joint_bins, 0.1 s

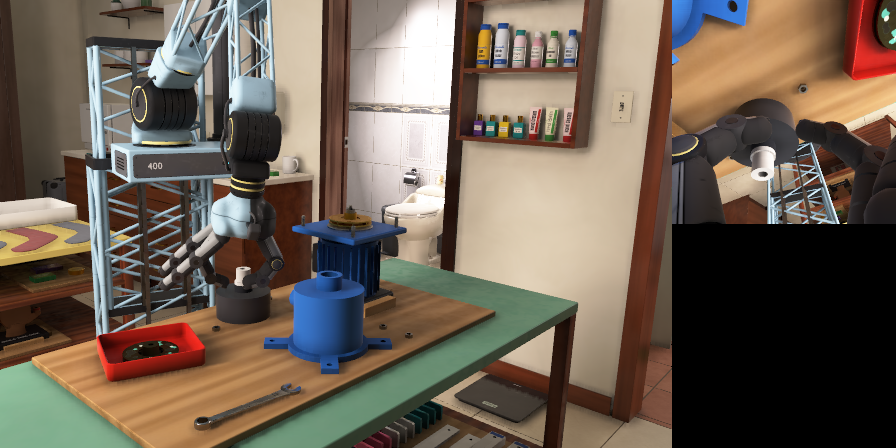R joints -11 45 -17 106 12 40 93, 667 -44 894, -15 -7 -99, -24 -96 11, 23, tips 0 -24 158, 30 124 158, 0 22 160, -30 124 157. Torso joints 565. Base. Camera 1687 -441 1240, -84 50 -21, 51 86 2

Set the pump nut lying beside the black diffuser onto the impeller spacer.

129 133 125 126 136 130 141 38 128 128 128 128 128 128 128 128 128 128 128 128 128 128 128 128
